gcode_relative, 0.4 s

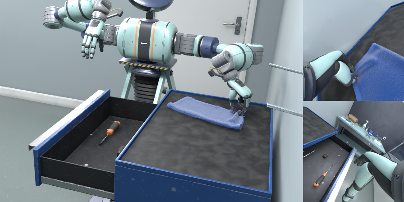R 516 -89 342, 0 0 -100, 100 0 0, 96, tips 15 -12 123, 21 106 124, 4 106 125, -13 107 122. L 530 534 179, 0 1 -100, -35 -94 -1, 0, tips 16 -37 122, 16 -58 123, 6 -44 64, -10 -42 57. Camera 1979 574 779, -89 -25 -38, -29 96 6

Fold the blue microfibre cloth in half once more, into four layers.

T2 G91 G1 X0.0 Y-0.8 Z3.3
T2 M100 (thumb) -0.9 -2.4 -0.4
T2 M100 (index) -0.2 1.3 -0.5
T2 M100 (middle) 0.0 -1.0 -0.4
